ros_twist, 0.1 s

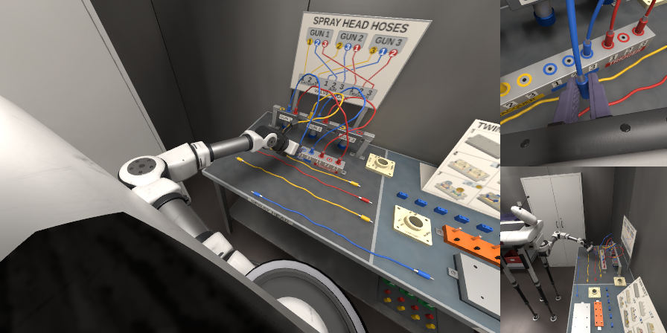R 801 156 107, 71 -38 -60, -34 -92 18, 13. Base. Camera 236 42 595, 56 36 -75, 53 -85 0

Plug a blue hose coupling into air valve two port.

twist: {linear: {x: 0.038, y: 0.045, z: -0.005}, angular: {x: -0.05, y: -0.54, z: -0.44}}
gripper: {position: 0.000}
cmd_vel: {linear: {x: 0.000, y: 0.000}, angular: {z: 0.00}}
